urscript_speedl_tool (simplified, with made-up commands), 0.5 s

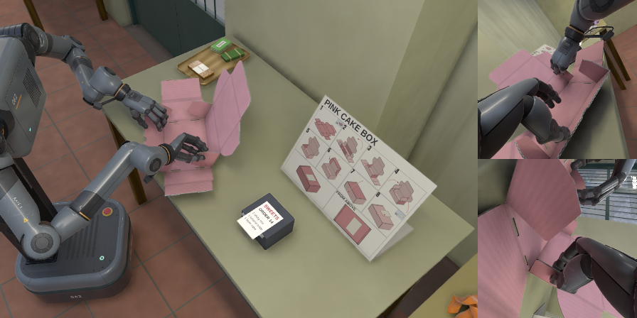R -126 1031 864, 83 55 10, -12 0 99, 0, tips 16 36 123, 24 50 125, 6 51 123, -13 48 121. L -303 1030 995, 30 95 -10, -88 32 34, 51, tips 16 -13 123, 27 -81 124, 6 -81 124, -16 -81 121. Base. Camera 1107, 0 77 63, 100 0 0

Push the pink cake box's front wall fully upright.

right: speedl(in_tool([0.000, -0.001, 0.000, 0.00, 0.00, 0.00]), a=5)
right: rq_move(255)
right: set_thumb([0.000, 0.000, 0.000])
right: set_index([0.000, 0.000, 0.000])
right: set_middle([0.000, 0.000, 0.000])
right: set_ring([0.000, 0.000, 0.000])
left: speedl(in_tool([0.007, 0.020, 0.074, -0.10, -0.06, -0.23]), a=5)
left: rq_move(117)
left: set_thumb([0.000, 0.000, 0.000])
left: set_index([0.000, 0.000, 0.000])
left: set_middle([0.000, 0.000, 0.000])
left: set_ring([0.000, 0.000, 0.000])
set_base([0.000, 0.000, 0.002])
